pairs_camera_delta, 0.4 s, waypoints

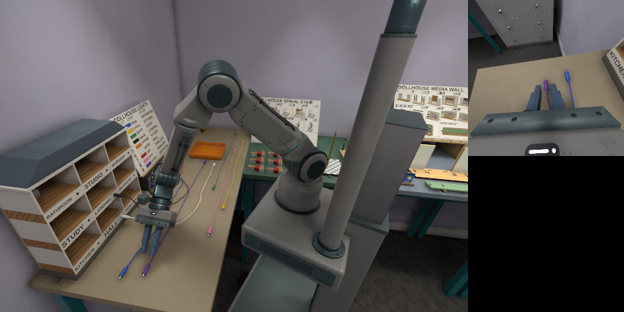R -256 281 651, -17 96 -24, -97 -12 19, 19. Base. Camera 1426, 2 -87 -49

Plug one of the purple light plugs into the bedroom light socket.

position x=-6 y=+38 z=-3 rotation rx=+0.0 ry=+0.6 rz=+0.5 | base forward=+0 left=+0 turn_left=+0.0
